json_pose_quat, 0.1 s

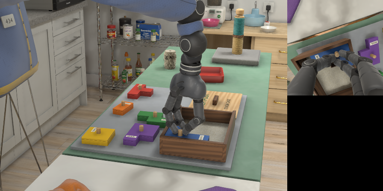R 791 -270 93, -8 4 -100, -88 47 9, 0, tips 0 -9 176, 15 19 178, -15 6 176. Camera 889 -1516 643, -16 93 -34, 98 17 0
{"arm": {"position": [0.791, -0.270, 0.093], "rotation": [0.022, 0.513, -0.857, -0.037], "gripper": 0.000, "thumb": [0.000, -0.009, 0.176], "index": [0.015, 0.019, 0.178], "middle": [-0.015, 0.006, 0.176]}}

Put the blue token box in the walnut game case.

{"arm": {"position": [0.791, -0.270, 0.086], "thumb": [0.000, -0.003, 0.173], "index": [0.015, 0.012, 0.175], "middle": [-0.015, 0.005, 0.176]}}
